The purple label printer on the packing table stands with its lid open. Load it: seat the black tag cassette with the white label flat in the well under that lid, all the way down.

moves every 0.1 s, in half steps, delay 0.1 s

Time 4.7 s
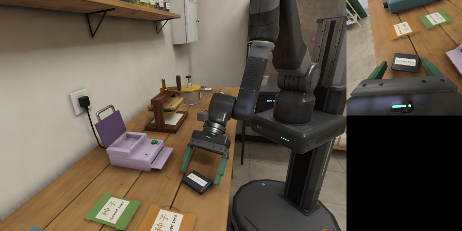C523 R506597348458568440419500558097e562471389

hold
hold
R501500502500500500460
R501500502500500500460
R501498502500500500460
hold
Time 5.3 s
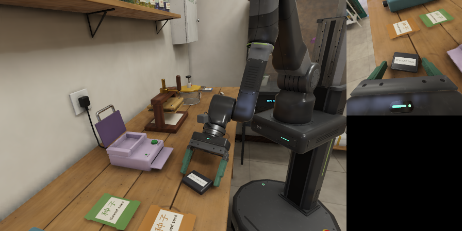C523 R506598348458568440419500558097e561472389

R501498502500500500460
R503500501500500500490
R501492502502502499490
R499480503501504497490
R496460505501510494500
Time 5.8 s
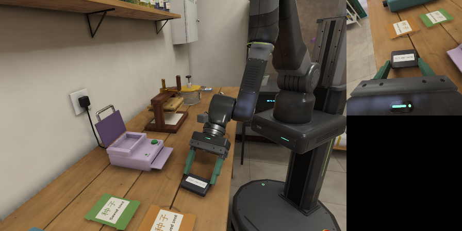C523 R506598349458568441419501558075e562472389

R491444511502516492500
R478434517502522492500
R461434528502528492500
R450438536503534491500
R443446541503538491500
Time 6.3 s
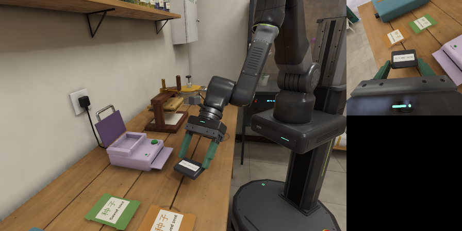C523 R501584352453572449430505571075e571462397

R440456543504540492500
R436468545503540493500
R438474544503538493500
R438478544506538494500
R439482546506538494500
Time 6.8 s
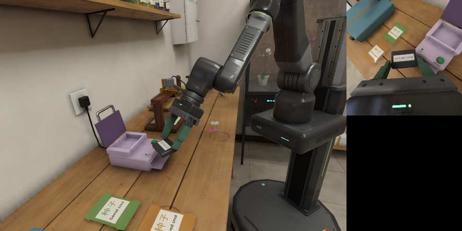C523 R484574363445578470460507591075e573459402

R439486546505538497500
R441492544503540498500
R442494543504540499500
R444496542504538499500
R444500542506538501500
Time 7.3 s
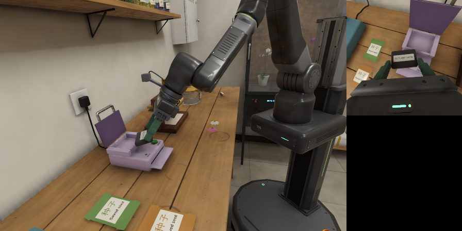C523 R468571375442581494496504600075e567463402

R448504542506538501500
R452504537504534502500
R462504530502528503500
R472504523502522503500
R484502516502514503500
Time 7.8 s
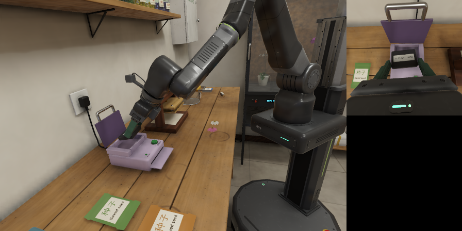C523 R454572385443580516528501596075e557470399

R494498506501506502500
R501498502
hold
hold
R497510502498500494500
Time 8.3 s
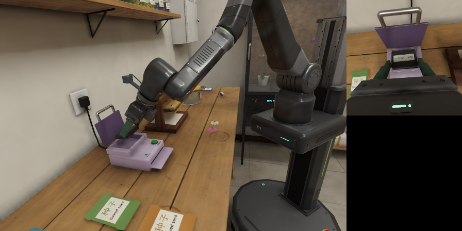C523 R452573387443580521534500594075e555472399

R491522504497502488500
R491528504497502488500
R495526503497502488500
R499524503497502492500
R501522502498502497500
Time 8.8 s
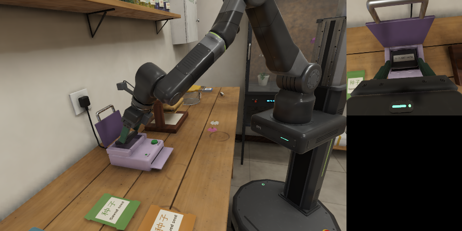C523 R450579388452585519536499593075e551476398

R501518502
R501512502
R501506502
hold
R503500501
